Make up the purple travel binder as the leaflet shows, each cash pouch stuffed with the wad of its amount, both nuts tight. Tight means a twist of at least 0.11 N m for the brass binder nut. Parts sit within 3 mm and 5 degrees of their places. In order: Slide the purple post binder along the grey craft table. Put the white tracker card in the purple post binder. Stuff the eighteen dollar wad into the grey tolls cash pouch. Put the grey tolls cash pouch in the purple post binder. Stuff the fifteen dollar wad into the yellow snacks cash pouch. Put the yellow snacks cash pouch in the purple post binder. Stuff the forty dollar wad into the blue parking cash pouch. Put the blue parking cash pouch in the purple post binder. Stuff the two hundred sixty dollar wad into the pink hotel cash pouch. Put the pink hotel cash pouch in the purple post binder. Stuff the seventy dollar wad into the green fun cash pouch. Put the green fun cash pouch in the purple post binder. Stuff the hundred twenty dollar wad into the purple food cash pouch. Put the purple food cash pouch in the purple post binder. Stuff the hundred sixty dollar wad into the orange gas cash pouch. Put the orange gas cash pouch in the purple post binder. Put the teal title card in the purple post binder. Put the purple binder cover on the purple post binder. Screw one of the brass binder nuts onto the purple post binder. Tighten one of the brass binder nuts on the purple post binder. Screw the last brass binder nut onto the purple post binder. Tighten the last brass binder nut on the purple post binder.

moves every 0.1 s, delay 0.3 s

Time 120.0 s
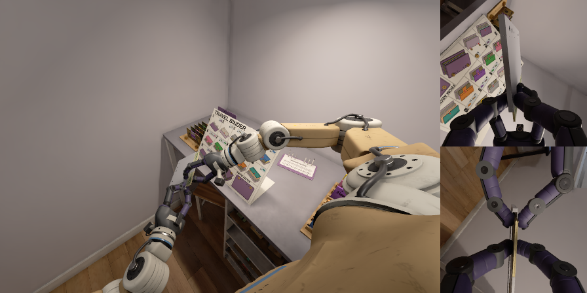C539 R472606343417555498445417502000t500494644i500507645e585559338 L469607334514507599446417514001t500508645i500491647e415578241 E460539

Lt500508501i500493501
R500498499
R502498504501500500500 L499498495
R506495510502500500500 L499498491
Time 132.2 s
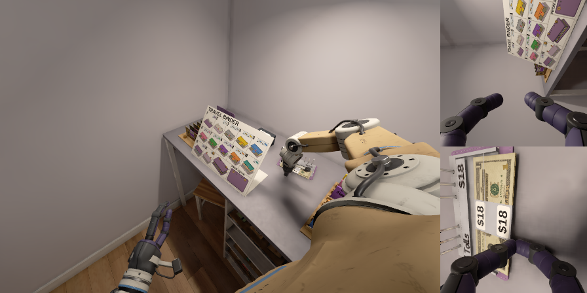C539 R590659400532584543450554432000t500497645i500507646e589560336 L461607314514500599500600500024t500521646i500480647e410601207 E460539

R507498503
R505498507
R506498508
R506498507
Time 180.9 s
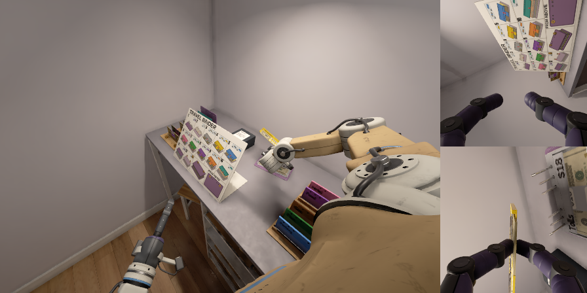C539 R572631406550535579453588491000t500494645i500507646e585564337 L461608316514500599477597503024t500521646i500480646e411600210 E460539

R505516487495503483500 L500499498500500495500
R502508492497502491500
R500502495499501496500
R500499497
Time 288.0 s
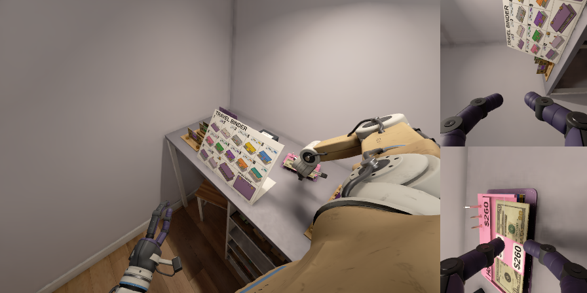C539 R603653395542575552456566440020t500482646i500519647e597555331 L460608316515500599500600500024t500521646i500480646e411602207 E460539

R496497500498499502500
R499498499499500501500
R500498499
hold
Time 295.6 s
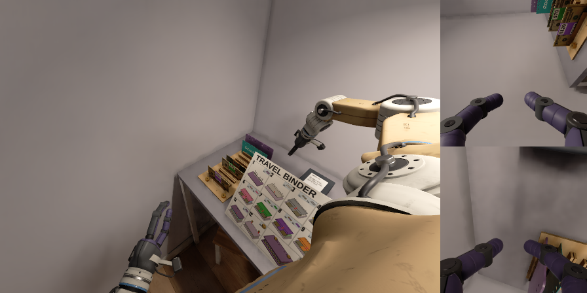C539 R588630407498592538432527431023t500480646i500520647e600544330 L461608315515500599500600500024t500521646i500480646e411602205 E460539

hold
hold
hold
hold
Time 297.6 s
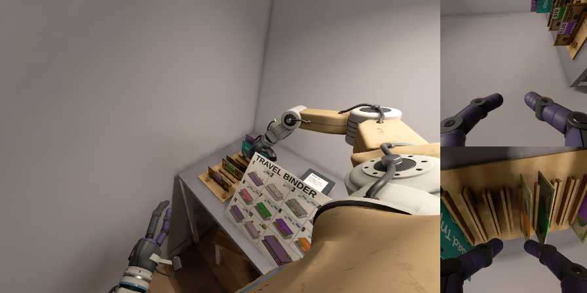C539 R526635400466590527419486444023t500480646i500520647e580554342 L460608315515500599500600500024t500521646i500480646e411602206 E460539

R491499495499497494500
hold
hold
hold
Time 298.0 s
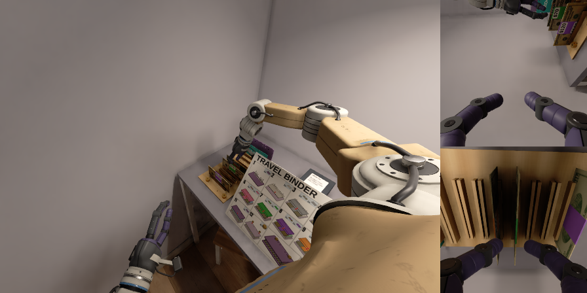C539 R515637397482596520424499435023t500480646i500520647e565555347 L461608315515500599500600500024t500521646i500480646e412602206 E460539

R500501499t500505500i500495500
R500504499
R500509500t500505500i500495500
R499511500499500500500t500505500i500494500
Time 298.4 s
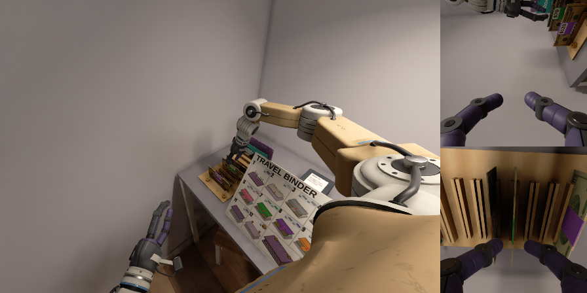C539 R514638397483596520424500435023t500480646i500520647e564555347 L461608315515500599500600500024t500521646i500480646e412602206 E460539

R499513500t500505500i500495500
R500512499t500505500i500494500
R500510498t500505500i500494500
R500506498t500505500i500494500
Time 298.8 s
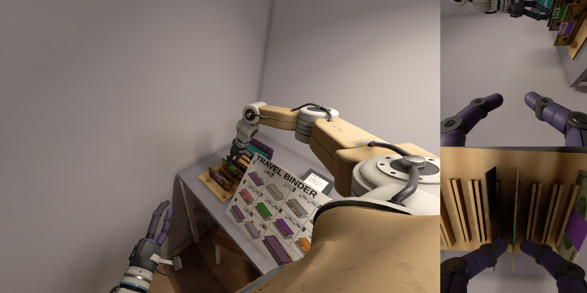C539 R514642398483597519424499435010t500487646i500513647e561558347 L461608315515500599500600500024t500521646i500480646e412602206 E460539

R500502498t500501499i500498499
Rt500512494i500481490
Rt500523486i500466477
Rt500531479i500458466
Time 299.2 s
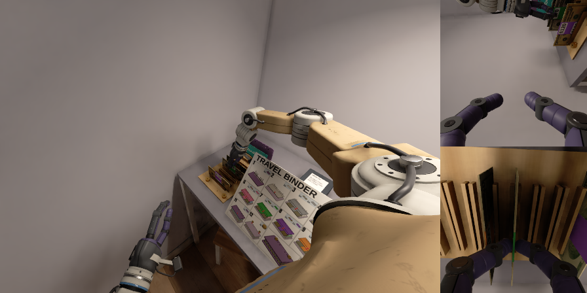C539 R514646398483597519424499435000t500492647i500508647e560559347 L461608315515500599500600500024t500521646i500480646e412602206 E460539

R500497498
R500491498t500529480
R500484498
R500472498501501500500t500528481
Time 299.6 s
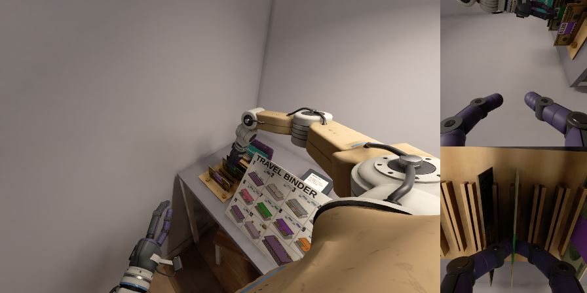C539 R514647398483597519424499435000t500494645i500506646e560560347 L461608315515500599500600500024t500521646i500480646e412602206 E460539

R500462498
R501454498501500501500
R500451499501500504500
R502445498502502511500
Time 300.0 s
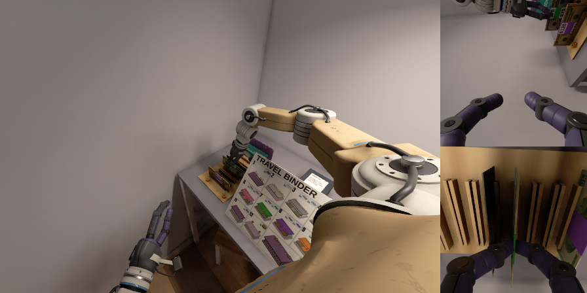C539 R514639398483596520423500436000t500494645i500506646e563555347 L461608315515500599500600500024t500521646i500480646e412602206 E460539

R505440497502504518500
R509437490502505522500
R512437482501506524500
R513441472498507526500
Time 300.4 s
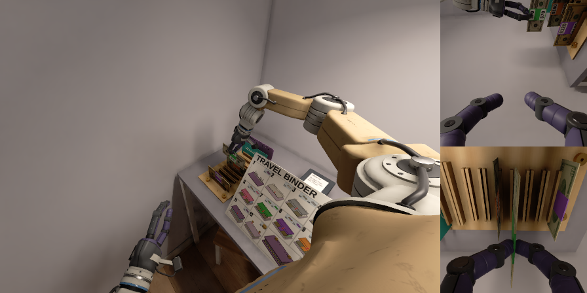C539 R515618398473593524422493437000t500494645i500506646e576548345 L461608315515500599500600500024t500521646i500480646e412602206 E460539

R511447463495508528500
R503459456491509528500
R492470453487509529500e538480458
R475484460483509529500
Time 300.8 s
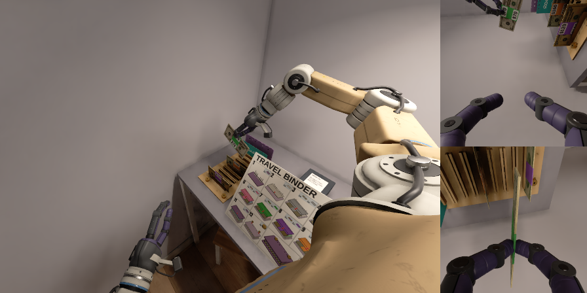C539 R518593390446579528423467445000t500494645i500506646e599540332 L461608315515500599500600500024t500521646i500480646e411602206 E460539

R459495472480508529500
R446504488479506525500
R440508499480505522500
R444509505483504518500
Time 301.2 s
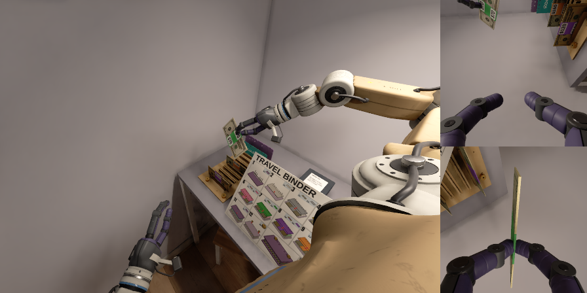C539 R512583374422558525437430466000t500494644i500506646e608535322 L460608316515500599500600500024t500521646i500480646e411602207 E460539

R453508507487504514500
R468505506492503509500
R480502503495502506500
R490500501
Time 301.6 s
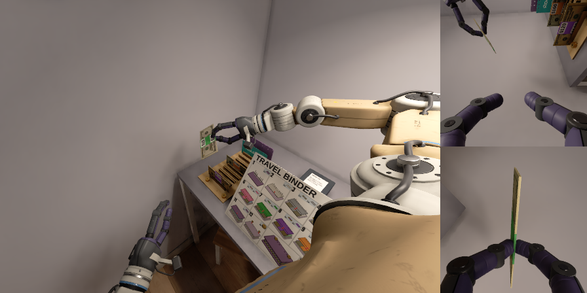C539 R489586374410540517458410491000t500494644i500506646e597544333 L460608316515500599500600500024t500521646i500480646e412602206 E460539

hold
hold
hold
B498501500
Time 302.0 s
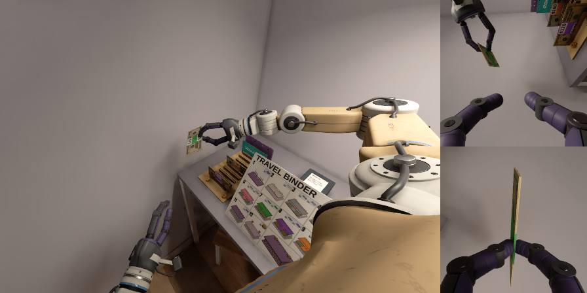C539 R481587376408535517465407498000t500494644i500506646e594547336 L461608315515500599500600500024t500521646i500480646e412602206 E460539

B491503500
B481505500
B470508500
B461511500
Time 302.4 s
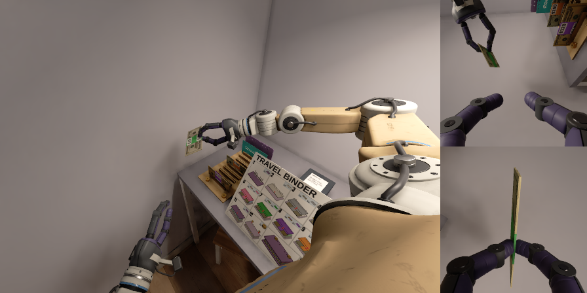C539 R482587375408535517465407498000t500494644i500506646e594547335 L461608315515500599500600500024t500521646i500480646e412602205 E460539

B452513500
B444515501
B439517501
B435518500
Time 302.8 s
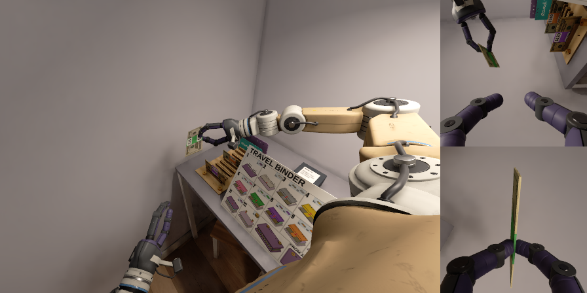C539 R482587375408535517465406498000t500494644i500506646e594547335 L461608315515500599500600500024t500521646i500480646e412602205 E460539

B432519500
B432519501
B433519501
R499499499 B437518500
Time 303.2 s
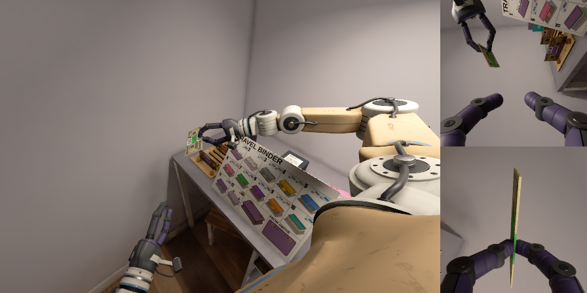C539 R482587376408534517465406498000t500494644i500506646e594547335 L461608315515500599500600500024t500521646i500480646e412602206 E460539

B440517500
B446515500
B453513500
B463510500
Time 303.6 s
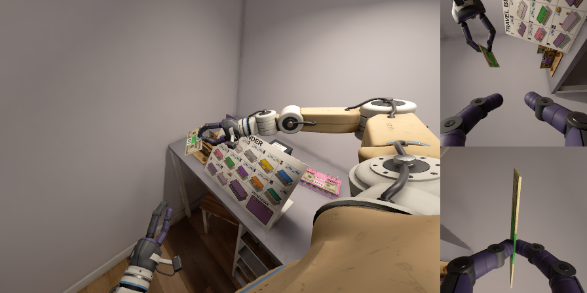C539 R481587376408535517465406498000t500494644i500506646e593547336 L460608316515500599500600500024t500521646i500480646e411602207 E460539

B473507501
B483505500
hold
hold
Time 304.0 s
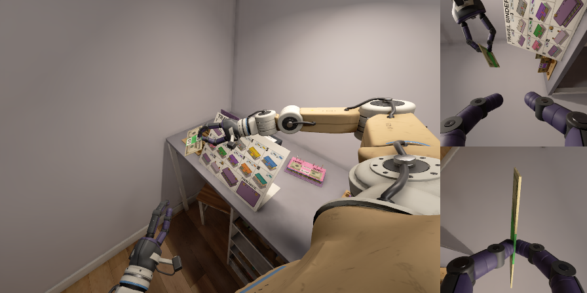C539 R481587377408534517465406498000t500494644i500506646e592547337 L460607316515500599500600500024t500521646i500480646e411602208 E460539

hold
hold
hold
hold
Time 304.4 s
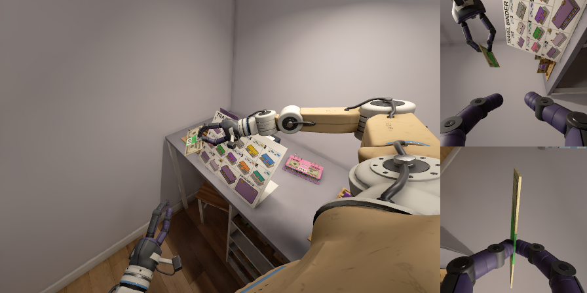C539 R481587376408535517465407498000t500494644i500506646e593547336 L460608316515500599500600500024t500521646i500480646e412602207 E460539

hold
hold
hold
hold
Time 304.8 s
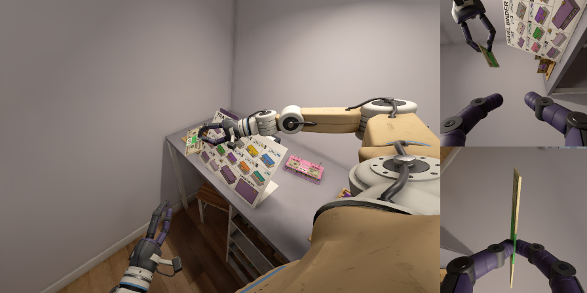C539 R481587376408535517465406498000t500494644i500506646e593547336 L461608316515500599500600500024t500521646i500480646e412602207 E460539

R499499498 L500498499
R496501498501497500500 L501499504
R492505499502494500500 L502499512
R484515502503489504500 L503499523
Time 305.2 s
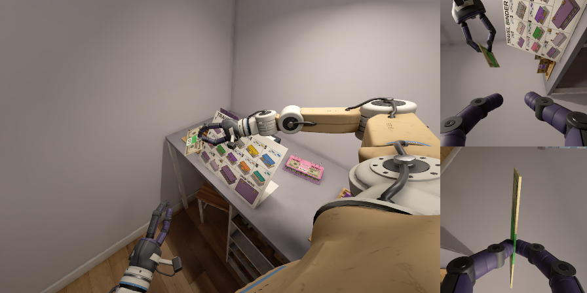C539 R481587376408535517465406498000t500494644i500506646e593547336 L461608316515500599500600500024t500521646i500480646e412602207 E460539

R477526502502486510500 L504499531500499500500
R477535496499490519500 L503499527
R483540485496497525500 L503498518
R499536467495510523500 L502498507
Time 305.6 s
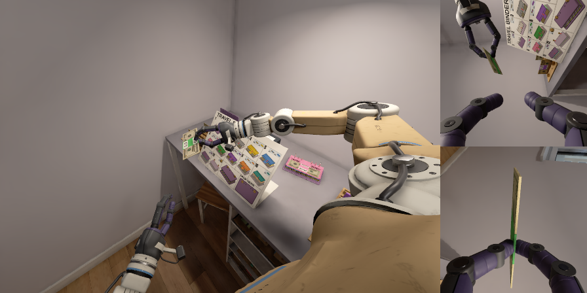C539 R475593377404528504472405491000t500494644i500506646e585554340 L462608325514499599500600501024t500521646i500480646e416601214 E460539

R514523454495522517500
R523509453496526510500
R524501460498525505500
R517499473499518502500
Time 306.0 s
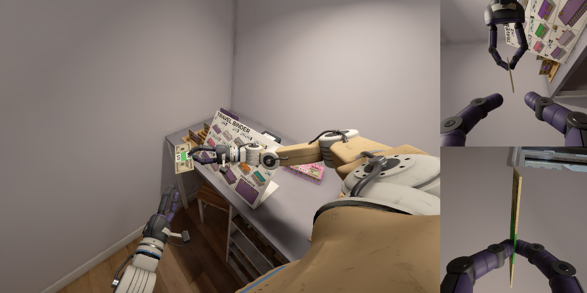C539 R473607365401500513500400497000t500494644i500506646e583572333 L463608330514500599500600500024t500521646i500480646e418601216 E460539

R510499484499512501500
R504498492
R502498496499502500500
hold
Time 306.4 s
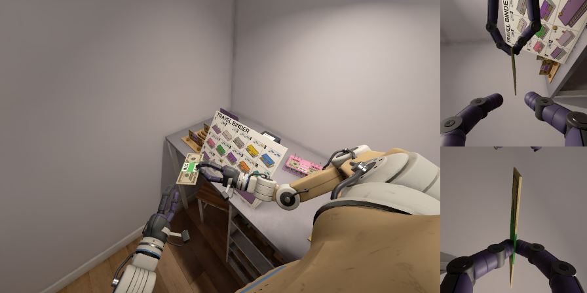C539 R480608355408496538503400499000t500494644i500506646e589577327 L462608330514500599500600500024t500521646i500480646e418601218 E460539

hold
L501499501499500499500t500495500i500504500
L501499505498500497500
L502499510498501497500t500495500i500504500
